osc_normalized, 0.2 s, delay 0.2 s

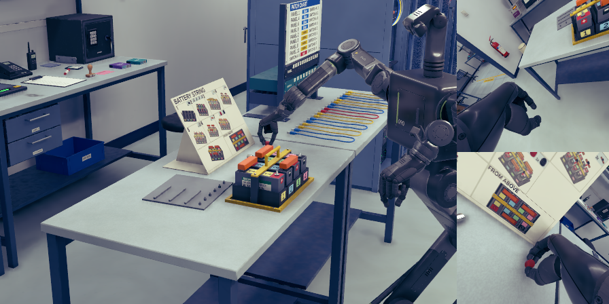R 341 -573 18, 0 0 -100, 71 -71 0, 12, tips 16 34 125, 23 61 125, 6 61 126, -10 41 62, -21 39 56. L 365 370 129, 0 0 -100, -99 17 0, 6, tips 16 -32 124, 16 -62 126, 6 -43 74, -10 -40 66, -22 -39 59. Base. Camera 1294 1725 792, -31 -90 -31, -95 32 0

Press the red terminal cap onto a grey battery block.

[0.011, 0.030, 0.137, 0.000, 0.000, 0.000, 1.00, 0.000, 0.000, 0.000, 0.000, 0.000, 0.000, 0.000, 0.000, 0.000, -0.003, -0.001, -0.010, -0.001, 0.000, -0.006, 0.000, -0.002, 0.001, 0.000, 0.000, 0.000, 0.87, 0.000, 0.000, 0.000, 0.000, 0.000, 0.000, 0.000, 0.000, 0.000, 0.000, 0.000, 0.000, 0.000, 0.000, 0.000, 0.000, 0.000, 0.000]
